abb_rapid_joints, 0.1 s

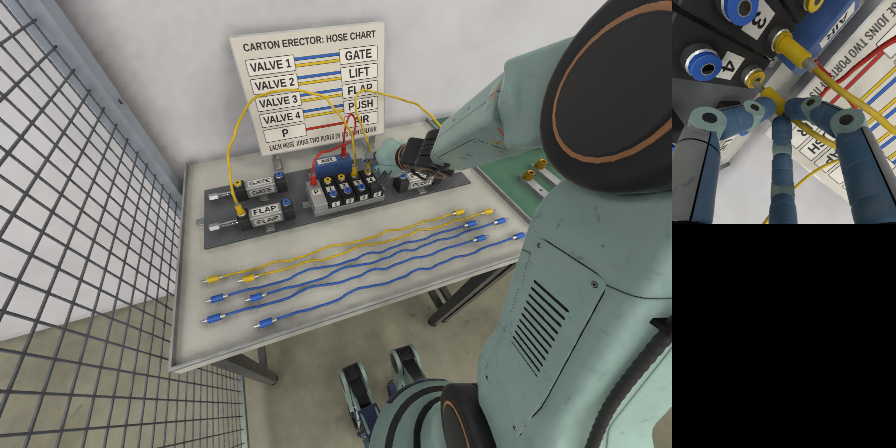R joints 17 8 120 112 25 -132, 559 -74 113, 79 15 -60, 57 17 80, 7, tips 0 -17 147, 11 3 146, -7 2 144. Torso joints 161. Base. Head -17 53. Camera 52 188 553, 58 -18 -80, -29 -96 0
MoveAbsJ [16.6,8.2,119.8,112.2,25.2,-132.3], vmax, fine, tool0;
g_MoveTo 7.3;
Set_thumb [0.0,-16.8,146.8];
Set_index [10.6,3.2,145.9];
Set_middle [-6.9,1.8,143.9];
Set_torso [160.8];
Set_base [0.0,0.0,0.0];
Set_head [-17.0,52.9];

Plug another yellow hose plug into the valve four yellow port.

MoveAbsJ [16.6,8.8,120.2,113.7,25.5,-134.0], vmax, fine, tool0;
g_MoveTo 0.0;
Set_thumb [0.0,-16.6,146.7];
Set_index [-0.9,1.3,140.8];
Set_middle [5.5,-1.4,136.7];
Set_base [-0.2,0.0,0.0];
